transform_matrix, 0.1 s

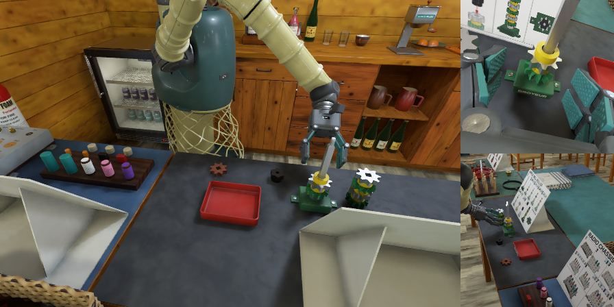R 893 -235 107, 52 -70 -49, -80 -60 0, 83. Camera 1096 -759 500, -60 53 -60, 66 75 0
matrix: 0.292 -0.800 0.524 0.893 -0.389 -0.600 -0.699 -0.235 0.874 0.001 -0.486 0.107; gripper: 0.083

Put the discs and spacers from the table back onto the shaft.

matrix: 0.317 -0.670 0.671 0.900 -0.291 -0.742 -0.603 -0.198 0.903 -0.005 -0.430 0.084; gripper: 0.087
